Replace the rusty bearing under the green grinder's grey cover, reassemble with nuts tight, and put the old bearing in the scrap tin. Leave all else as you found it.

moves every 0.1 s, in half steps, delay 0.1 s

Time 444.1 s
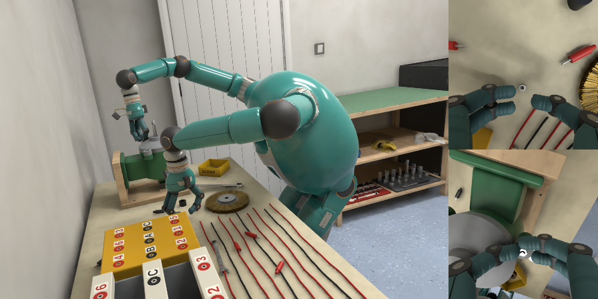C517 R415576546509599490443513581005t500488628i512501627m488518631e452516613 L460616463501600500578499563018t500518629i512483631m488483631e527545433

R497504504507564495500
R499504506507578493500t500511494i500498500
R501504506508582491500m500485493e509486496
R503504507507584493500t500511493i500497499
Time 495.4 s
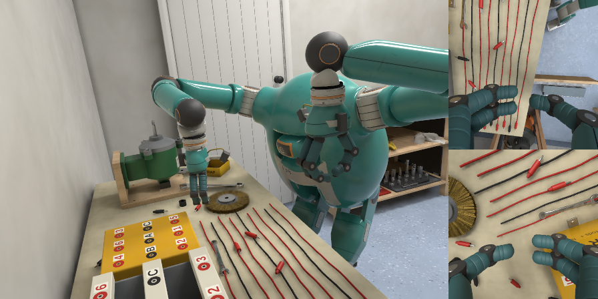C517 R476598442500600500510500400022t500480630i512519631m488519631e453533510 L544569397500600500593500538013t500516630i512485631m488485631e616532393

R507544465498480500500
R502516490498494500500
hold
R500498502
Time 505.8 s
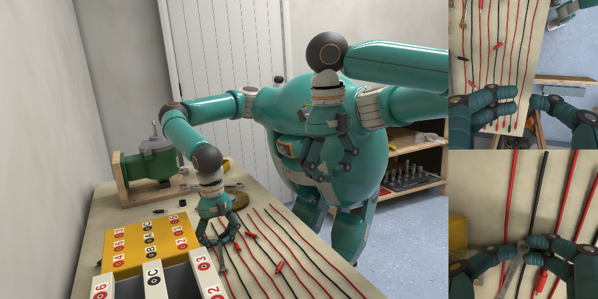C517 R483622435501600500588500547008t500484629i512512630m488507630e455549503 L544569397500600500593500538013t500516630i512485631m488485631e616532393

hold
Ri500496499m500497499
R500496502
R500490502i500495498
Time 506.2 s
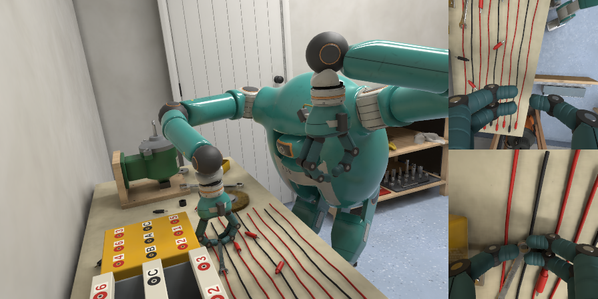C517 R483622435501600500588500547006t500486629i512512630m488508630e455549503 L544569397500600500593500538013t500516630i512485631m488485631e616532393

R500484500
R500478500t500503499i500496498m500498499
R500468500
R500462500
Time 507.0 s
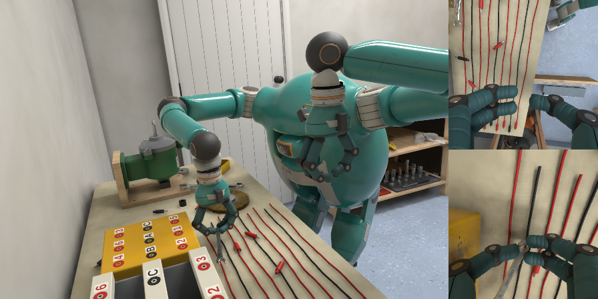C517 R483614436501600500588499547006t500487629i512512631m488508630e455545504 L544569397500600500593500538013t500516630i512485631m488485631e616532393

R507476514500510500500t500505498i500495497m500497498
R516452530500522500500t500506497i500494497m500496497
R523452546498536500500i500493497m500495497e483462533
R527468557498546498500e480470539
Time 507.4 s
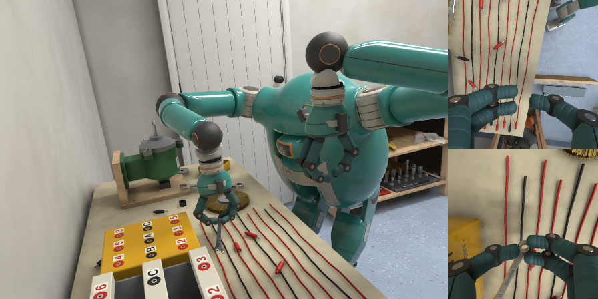C517 R485607440501600499593500536006t500487629i512512631m488508630e454542506 L544569397500600500593500538013t500516630i512485631m488485631e616532393

R528476561499548496500e479474543
R528474561499550496500t500507497i500492496m500494497e484470540
R525474565498550498500t500506497i500493496m500495497
R522472564498550498500t500507497i500492496
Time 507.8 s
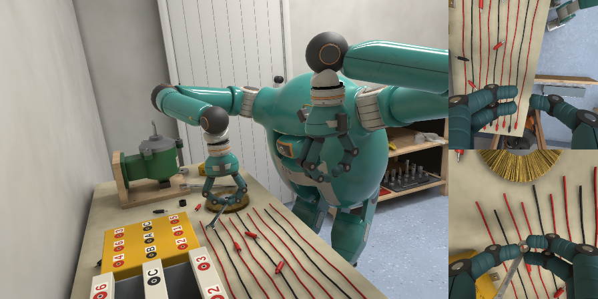C517 R491602453502600497600498501006t500487629i512512631m488507631e450535515 L544569397500600500593500538013t500516630i512485631m488485631e616532393

R513472564498550498500t500506497i500493496
R507468565496550497500
R501468566496550497500
R495468564498550500500
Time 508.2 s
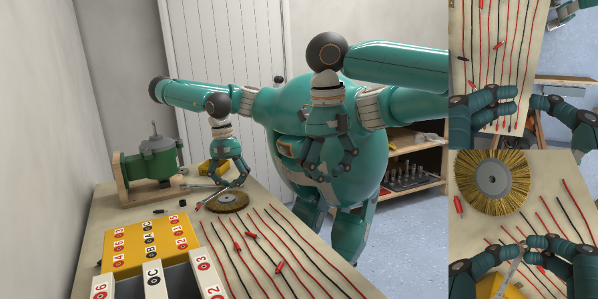C517 R494595469502600493591495460006t500487629i512512631m488507631e445528530 L544569397500600500593500538013t500516630i512485631m488485631e616532393

R487468563498550500500e494470568
R480468559498548500500e495472574
R470468557498548500500e496480581
R464468554498550500500e497486583
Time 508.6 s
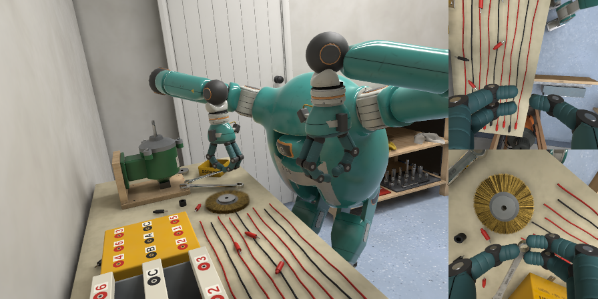C517 R489587482500600490571493429006t500487629i512512631m488507631e444523546 L544569397500600500593500538013t500516630i512485631m488485631e616532393

R459470551498550502500e502490580
R456470546498548502500e507492577
R450472543498548502500
R445472538498548502500
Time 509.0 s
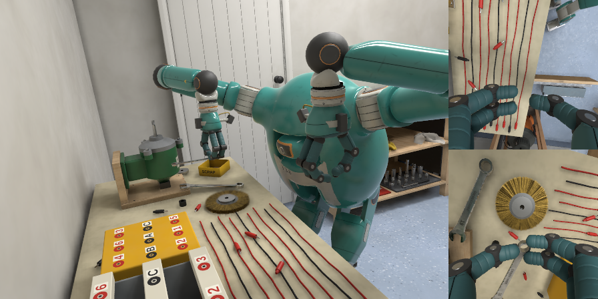C517 R480581493496599489540491409006t500487629i512512631m488507631e445521564 L544569397500600500593500538013t500516630i512485631m488485631e616532393

R442474535497550504500
R442478533497546504500
R443486531500528502500
R445498529
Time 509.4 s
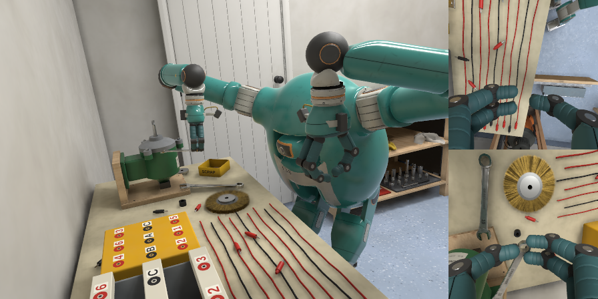C517 R469577499491599489511490401006t500487629i512512631m488507631e447523574 L544569397500600500593500538013t500516630i512485631m488485631e616532393

R465502519
hold
hold
hold
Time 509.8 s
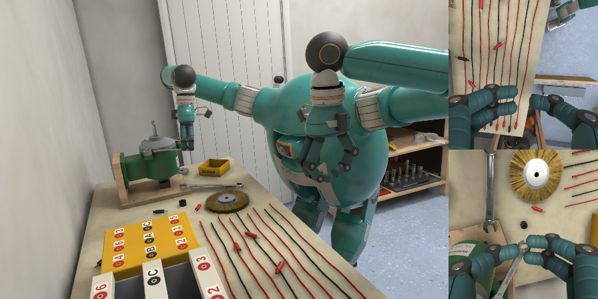C517 R462577503491599489510490401006t500487629i512512631m488507631e448525580 L544569397500600500593500538013t500516630i512485631m488485631e616532393

hold
hold
R487498514500494502500
R476496526501490504500
R478498520
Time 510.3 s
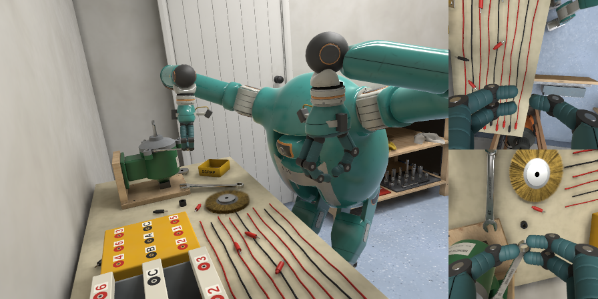C517 R462577504490599489512490401006t500487629i512512631m488507631e448525582 L544569397500600500593500538013t500516630i512485631m488485631e616532393

R484500507
R487502501
R488502500
R492500500
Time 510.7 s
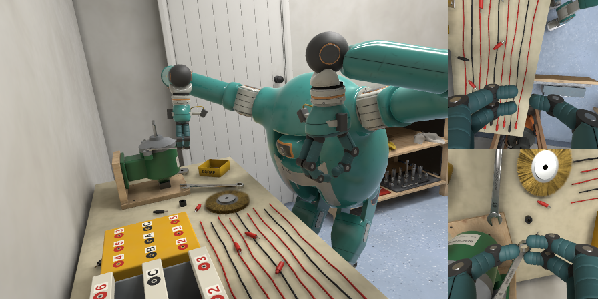C517 R458577506489599489515491402006t500487629i512512631m488507631e449526585 L544569397500600500593500538013t500516630i512485631m488485631e616532393

hold
R500500500
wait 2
R498500500
R494500499
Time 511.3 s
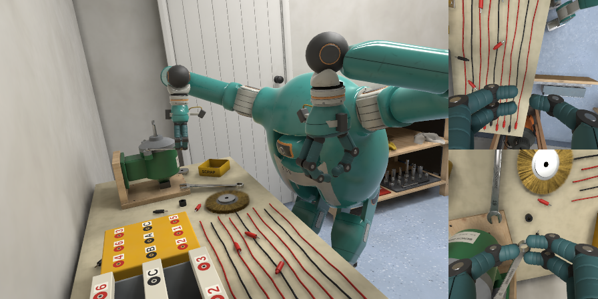C517 R457577506489599489515491401006t500487629i512512631m488507631e449526585 L544569397500600500593500538013t500516630i512485631m488485631e616532393

R490502488500512500500
R489502473500526500500
R486502469500532502500e488490461
R484502468500532502500e491486465
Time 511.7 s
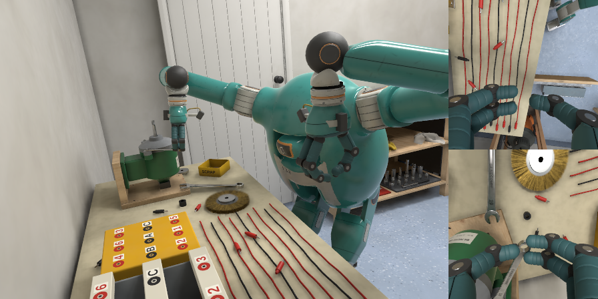C517 R454577503488599491502491400006t500487629i512512631m488507631e447525580 L544569397500600500593500538013t500516630i512485631m488485631e616532393

R482500470500532500500
R481500472500532500500m500494496
R479502473500532500500
R477502473500530502500
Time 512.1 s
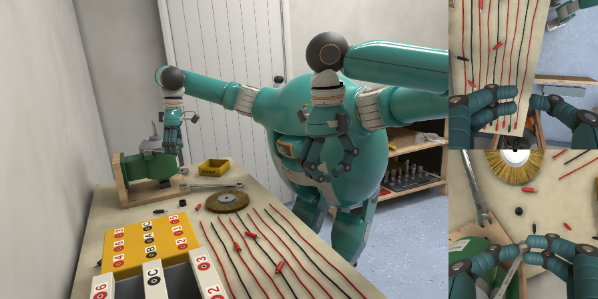C517 R451577497486599494481491402006t500487629i512512631m488507631e446524574 L544569397500600500593500538013t500516630i512485631m488485631e616532393

R475500474500530502500
R476500479500530500500t500507497i500492496
R484500487500520500500t500506497
hold
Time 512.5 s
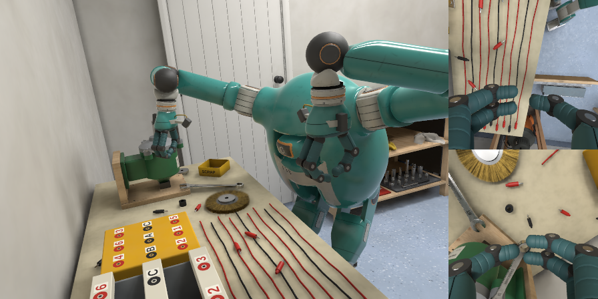C517 R446577491485599497458491410006t500487629i512512631m488507631e445523566 L544569397500600500593500538013t500516630i512485631m488485631e616532393

Rt500507497
Rt500508496i500491495m500493495
R496500499500502500500t500509496i500490495m500492495
R488500491500514500500
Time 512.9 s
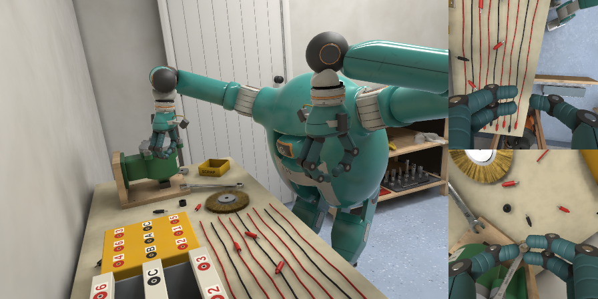C517 R446577491485599497456491411006t500487629i512512631m488507631e445523566 L544569397500600500593500538013t500516630i512485631m488485631e616532393

R475500483500526500500
R469502481500532500500
R467502483500532502500t500508496i500491495m500493495
R466500485500532502500t500509495i500491494
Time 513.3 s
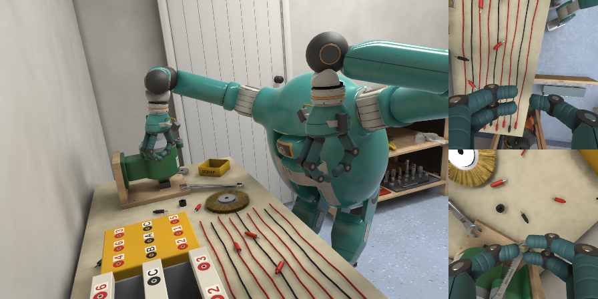C517 R440577487485599501438491422005t500487630i512511631m488507631e444523561 L544569397500600500593500538013t500516630i512485631m488485631e616532393

R464500486500534500500
R464500488500534500500e500496480
R463502490500534502500e500496480
R463500492500532502500e499498484
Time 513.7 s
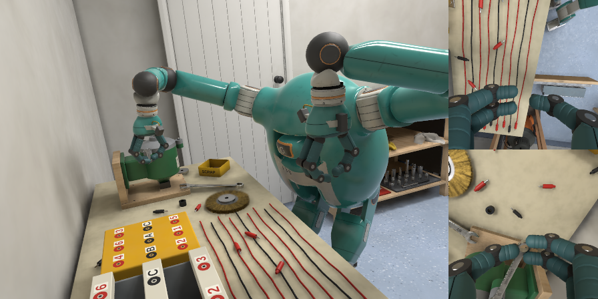C517 R434577485485599504422491438005t500487629i512511631m488507631e444523557 L544569397500600500593500538013t500516630i512485631m488485631e616532393

R462500494500532500500
R462502498500534500500
R461502500500534502500
R461500502500532502500
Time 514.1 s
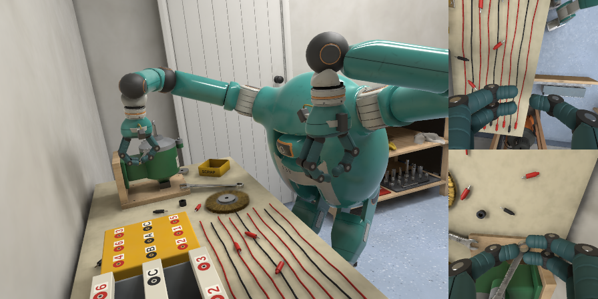C517 R425577484487599508408491462006t500487629i512511631m488507631e443524553 L544569397500600500593500538013t500516630i512485631m488485631e616532393

R463500502500530502500
R475502503500520500500
hold
hold
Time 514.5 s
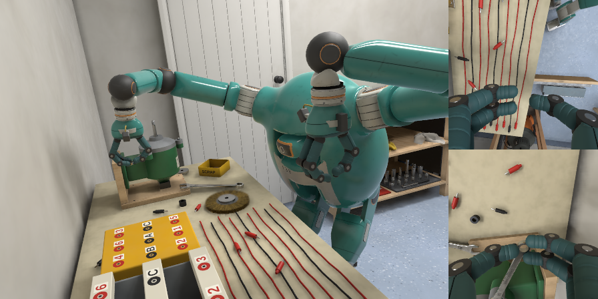C517 R421577485488599510403491476006t500486629i512511631m488507631e443524551 L544569397500600500593500538013t500516630i512485631m488485631e616532393

R496500499
R494500501500502502500
R483500505500512502500
R472500508500524500500
R465502511500530500500
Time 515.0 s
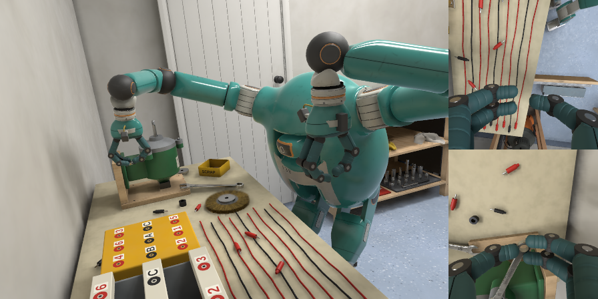C517 R419577485488599510403490479006t500486629i512511631m488507631e443524551 L544569397500600500593500538013t500516630i512485631m488485631e616532393

R465502513500530500500
R467500513500530500500
R466500515500530502500e502496498
R465502519500530502500
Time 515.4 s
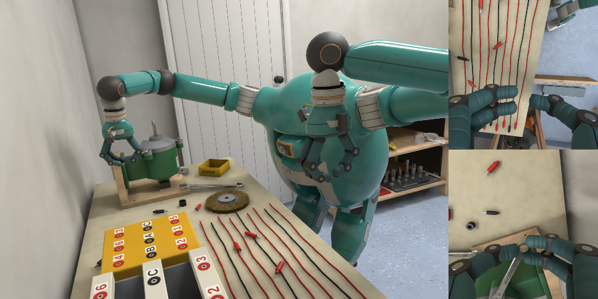C517 R413577487491599513400491501006t500486629i512511631m488507631e443525549 L544569397500600500593500538013t500516630i512485631m488485631e616532393

R467500520500528500500
R477500514500518500500
hold
hold
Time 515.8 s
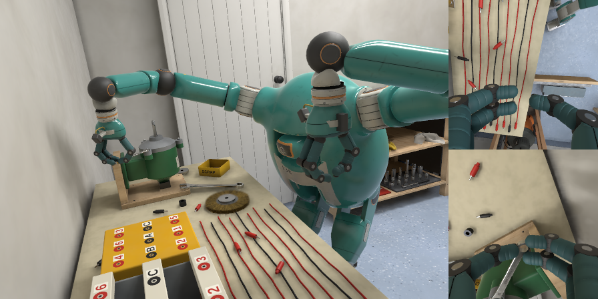C517 R408577490494599514402491520006t500486629i512511631m488506631e443525549 L544569397500600500593500538013t500516630i512485631m488485631e616532393

hold
R488502508500508500500
R483502513500516500500
R485502511
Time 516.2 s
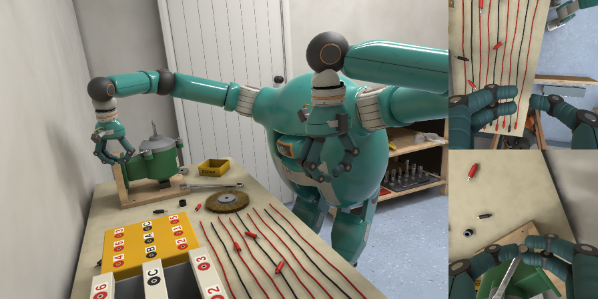C517 R408577491494599514403491522005t500486629i512510630m488506630e443525549 L544569397500600500593500538013t500516630i512485631m488485631e616532393

R490500508500504500500
R493500505
hold
R493502505
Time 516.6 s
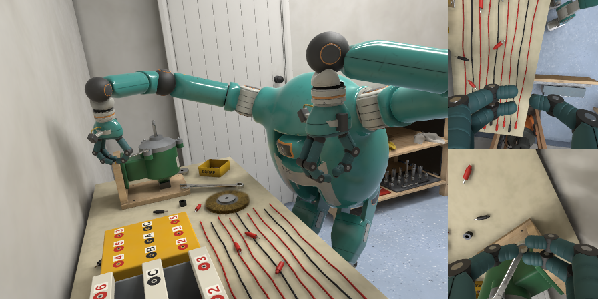C517 R407577492495599515404491527005t500486629i512510630m488506630e443525549 L544569397500600500593500538013t500516630i512485631m488485631e616532393

R488502510500508500500
R483500515500514500500
R485500511500510500500i500493496
hold
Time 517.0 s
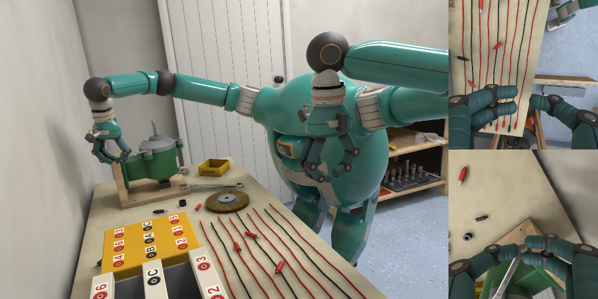C517 R405577493495599515406491533005t500486629i512510630m488506630e443526549 L544569397500600500593500538013t500516630i512485631m488485631e616532393

hold
R488502510500508500500
R485502515500514500500
R487502514498512500500
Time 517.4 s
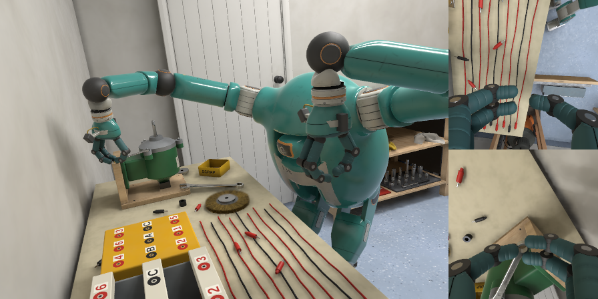C517 R404577494496599515408490538005t500486630i512510630m488506630e443526549 L544569397500600500593500538013t500516630i512485631m488485631e616532393

hold
R493500507
hold
hold
R490500510500506500500
